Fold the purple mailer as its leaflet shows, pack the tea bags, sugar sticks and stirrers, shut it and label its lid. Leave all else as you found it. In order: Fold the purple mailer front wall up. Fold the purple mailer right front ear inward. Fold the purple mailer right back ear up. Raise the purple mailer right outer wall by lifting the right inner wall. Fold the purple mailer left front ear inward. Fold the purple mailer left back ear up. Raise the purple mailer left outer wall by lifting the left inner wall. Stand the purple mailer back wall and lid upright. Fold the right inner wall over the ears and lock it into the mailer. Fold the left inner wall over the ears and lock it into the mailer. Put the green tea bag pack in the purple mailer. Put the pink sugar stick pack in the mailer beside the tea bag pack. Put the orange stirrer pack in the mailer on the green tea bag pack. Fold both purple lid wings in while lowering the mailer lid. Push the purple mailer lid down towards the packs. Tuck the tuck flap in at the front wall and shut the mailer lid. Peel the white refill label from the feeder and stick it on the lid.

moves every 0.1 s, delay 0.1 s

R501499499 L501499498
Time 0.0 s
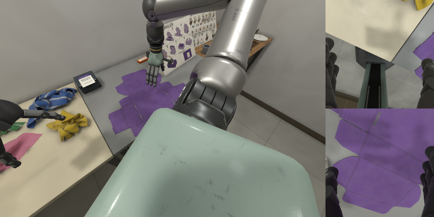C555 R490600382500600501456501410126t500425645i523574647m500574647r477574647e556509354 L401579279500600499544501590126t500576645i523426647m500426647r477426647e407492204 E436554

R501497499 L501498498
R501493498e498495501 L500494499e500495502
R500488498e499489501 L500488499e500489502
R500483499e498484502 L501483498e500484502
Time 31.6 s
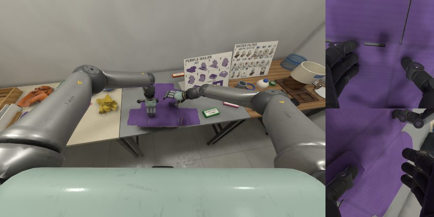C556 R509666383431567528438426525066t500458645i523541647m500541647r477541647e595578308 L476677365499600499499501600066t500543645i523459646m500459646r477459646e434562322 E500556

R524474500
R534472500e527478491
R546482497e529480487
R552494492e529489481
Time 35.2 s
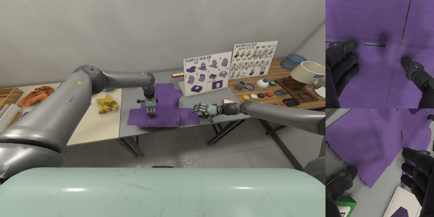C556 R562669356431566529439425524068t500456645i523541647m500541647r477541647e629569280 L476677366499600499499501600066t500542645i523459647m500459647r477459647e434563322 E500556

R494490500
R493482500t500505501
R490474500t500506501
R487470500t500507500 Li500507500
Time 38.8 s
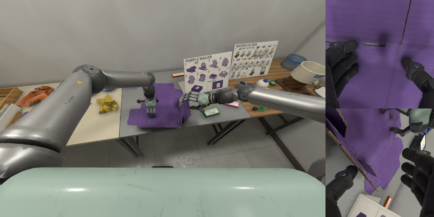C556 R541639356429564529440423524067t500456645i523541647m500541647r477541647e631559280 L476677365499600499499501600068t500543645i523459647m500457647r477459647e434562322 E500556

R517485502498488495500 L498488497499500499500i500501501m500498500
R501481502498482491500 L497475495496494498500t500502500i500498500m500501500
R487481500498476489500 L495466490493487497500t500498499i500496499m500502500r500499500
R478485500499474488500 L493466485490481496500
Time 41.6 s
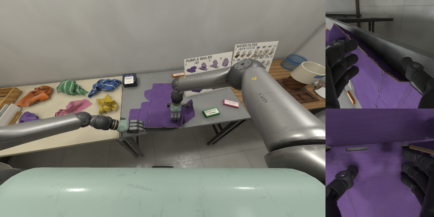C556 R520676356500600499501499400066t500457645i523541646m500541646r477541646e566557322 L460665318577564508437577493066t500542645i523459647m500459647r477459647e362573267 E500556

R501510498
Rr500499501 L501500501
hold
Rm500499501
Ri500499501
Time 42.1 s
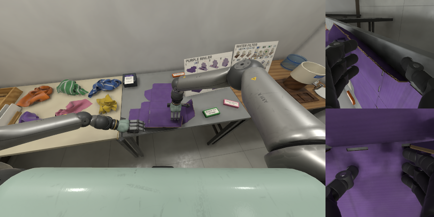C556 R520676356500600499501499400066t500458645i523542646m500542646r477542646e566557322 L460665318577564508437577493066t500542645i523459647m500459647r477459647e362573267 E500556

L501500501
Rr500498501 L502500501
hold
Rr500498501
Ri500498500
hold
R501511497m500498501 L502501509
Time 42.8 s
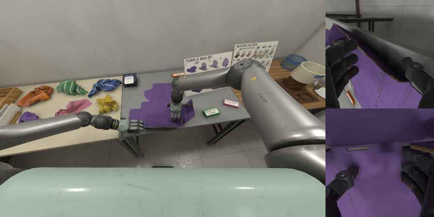C556 R520676356500600499501499400066t500458645i523542647m500542647r477542646e566558322 L461665318577564508436577493066t500542645i523459647m500459647r477459647e363574268 E500556

R501513497r500497501 L504503525
L506501535
R501514498 L506495537
L510490535
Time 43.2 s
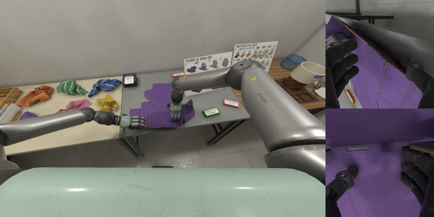C556 R520676357500600499501499400066t500457645i523541647m500541647r477541646e566558322 L462666327577564508437577493066t500542645i523459647m500459647r477459647e366576273 E500556

R501514497 L516487531
L524488525e515500523
L531491518
L536495508
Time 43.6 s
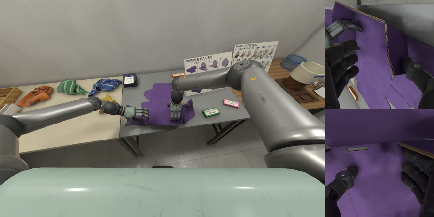C556 R520676357500600499501499400066t500458645i523541647m500542647r477542647e566558322 L468661340577564508437577493067t500543645i523459647m500459647r477459647e372577283 E500556

Ri500498500r500496501 L536501498t500499500
L533506488
L528509482
Rm500497500 L517509485t500498500
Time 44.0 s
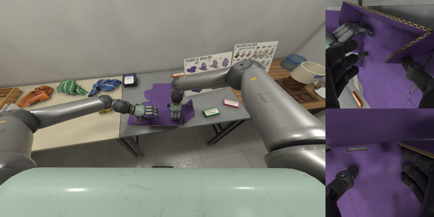C556 R520676357500600499501499400066t500458645i523541647m500542647r477542647e566558322 L483661340576564508436577493067t500544645i523459647m500459647r477459647e378581288 E500556

L504505495
L489501512
Rr500496501 L474497529
L462494538
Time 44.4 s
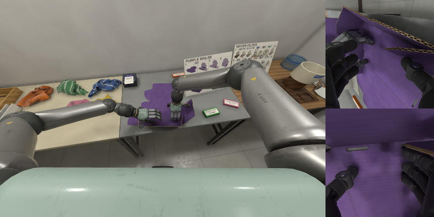C556 R520676357500600499501499400066t500457645i523541647m500541646r477541646e566558322 L485663339576564508436577494065t500542645i523459647m500459647r477459647e379583288 E500556

L454493538t500501500
Rr500495501 L454495537500497501500e497486505
L459498540500492501500
Ri500499500 L466501544499487502500
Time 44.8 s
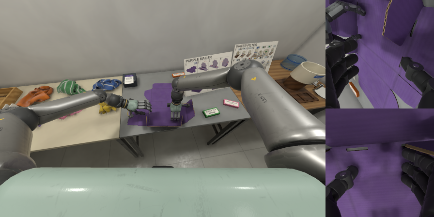C556 R520676356500600499501499400066t500457645i523541647m500541646r477542646e566558322 L466661355576564509436577492065t500542645i523459647m500459647r477459647e378577290 E500556

L471502548499484502500
Rt500500501 L477505545500484502500
L484511538500487502500
L494514524500491501500
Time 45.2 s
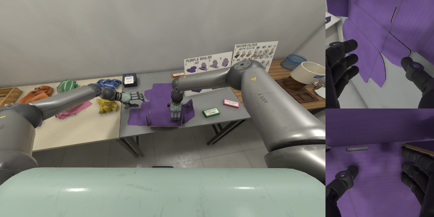C556 R520676356500600499501499400066t500457645i523541646m500541646r477541646e566558322 L453662375571566525438575478066t500542645i523459647m500459647r477459647e380578292 E500556

L502513510
L504511502
hold
Ri500500501m500497501
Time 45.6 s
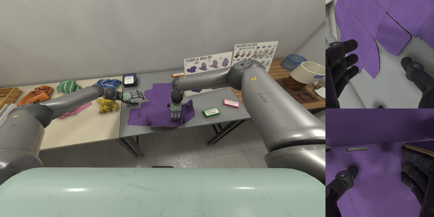C556 R520676356500600499501499400066t500457645i523541646m500541646r477541646e566558322 L452668381568566530439575473066t500542645i523459647m500459647r477459647e384581294 E500556

hold
hold
hold
Rr500494501
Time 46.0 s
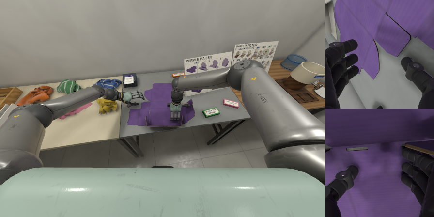C556 R520676356500600499501499400066t500457645i523541647m500541647r477542647e566558322 L452668381568566530439575473066t500542645i523459647m500459647r477459647e384582294 E500556

L501501501
hold
hold
hold
Ri500501500 L504504500
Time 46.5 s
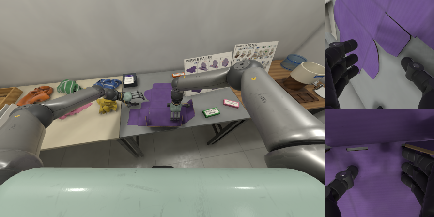C556 R520676356500600499501499400066t500457645i523541647m500541647r477541647e566558322 L452668381568567530439575473066t500542645i523459647m500459647r477459647e385582295 E500556

L507509499
Rm500497500 L508509499
L506506500
L503503500
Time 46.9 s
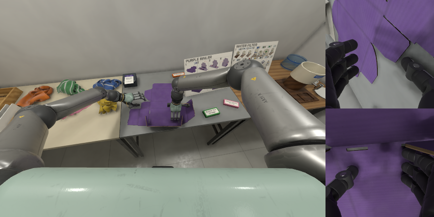C556 R520676356500600499501499400066t500457645i523541647m500541647r477541647e566558322 L454671381568566530439575473065t500542645i523459647m500459647r477459647e386583295 E500556

Rr500494500 L501503500
hold
Rt500500501i500501499
Lt500503500
Ri500501500 Lt500504500
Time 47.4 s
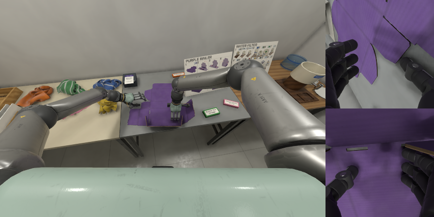C556 R520676357500600499501499400066t500457645i523541646m500541646r477541646e566558322 L454672381568567530439575473064t500541645i523459647m500459647r477459647e387584295 E500556

Rm500497500r500494501
hold
L502502500t500505501
Ri500499500 L505501500
L509501500t500505501
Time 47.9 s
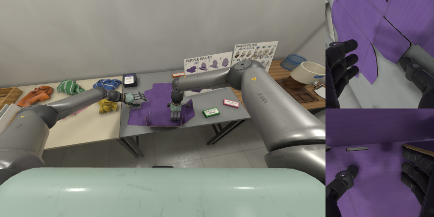C556 R520676357500600499501499400066t500457645i523542646m500541646r477541646e566558322 L455671381568567530439575473065t500541645i523459647m500459647r477459647e387584296 E500556

L510502500
L509502500t500504500
Ri500499501
Rm500497501 L506503499t500504500
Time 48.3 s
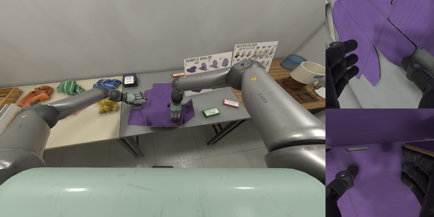C556 R520676357500600499501499400066t500457645i523542646m500541646r477541646e566558322 L457671381568567530439574473067t500543645i523459647m500459647r477459647e387584296 E500556

hold
Rt500501501
Lt500502501
Ri500498500
hold
Rt500501500r500493501
L506503499
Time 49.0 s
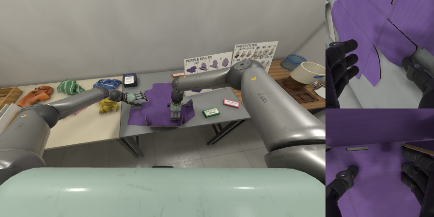C556 R520676357500600499501499400066t500457645i523541647m500541647r477541647e566558322 L457671381567567530438574473067t500544645i523459647m500459647r477459647e388584296 E500556

L507501499t500502500
L509498499t500501500
L510492499
Rm500497500 L511486498t500498500e497494502
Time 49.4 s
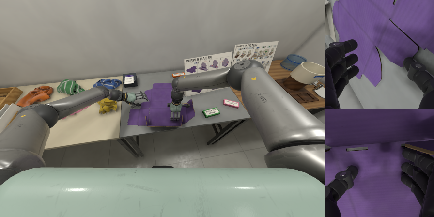C556 R520676356500600499501499400066t500457645i523541647m500541647r477541647e566558322 L458670381567568531438574473071t500547645i523459647m500459647r477459647e388583296 E500556

L515479498t500495500e496490502
L522475497t500492500
Rr500493500 L532477497t500490501
L540482497t500489501
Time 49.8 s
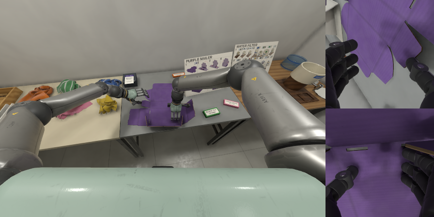C556 R520676356500600499501499400066t500457645i523541647m500541647r477541647e567558322 L462660381566568531437573474073t500550644i523459647m500459647r477459647e385579296 E500556

L547494497t500488501
Ri500499500 L548508499
L541516501
Rt500502501m500498500 L531518501t500500501
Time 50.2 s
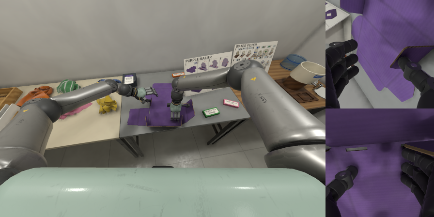C556 R519676356500600499501499400066t500457645i523541646m500541646r477541646e566558322 L479659381568567530438574473061t500538645i523459647m500459647r477459647e390580300 E500556

Ri500499500 L523523500t500501500
L517526500t500502500
Rr500493501 L508516500t500503500
L500502500t500503500
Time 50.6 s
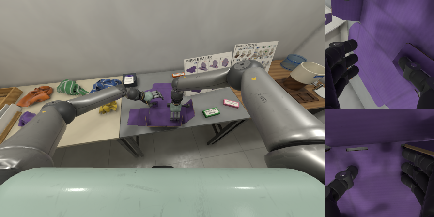C556 R520676356500600499501499400066t500457645i523541646m500541646r477541646e566558322 L488668381568567530439574473062t500539645i523459647m500459647r477459647e399587303 E500556

Rt500502501m500498501 L489484501t500504500
L478472500t500504499e478481497
L464472500
L452480497
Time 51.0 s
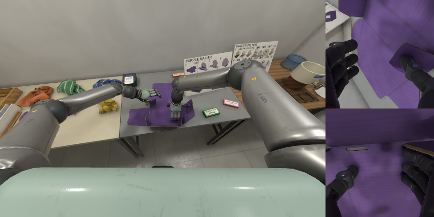C556 R519676356500600499501499400066t500457645i523541646m500541646r477542646e566558322 L481660381568567531439575474065t500542645i523459647m500459647r477459647e394583301 E500556

L446493491
L446503483t500499500
Ri500500501 L446509473500501499500t500499500
Ri500501500m500497501r500492501 L448510466
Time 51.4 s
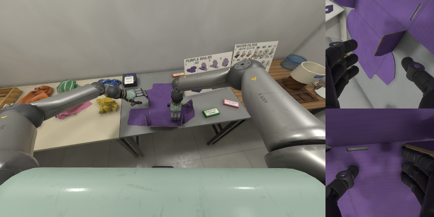C556 R520676356500600499501499400066t500458645i523540646m500541647r477542647e566558322 L458658375568566530439575473066t500543645i523459647m500459647r477459647e380578292 E500556

L451510463500501498500e470489464
L453510464501501498500
L462514470
Rm500497500 L474516478
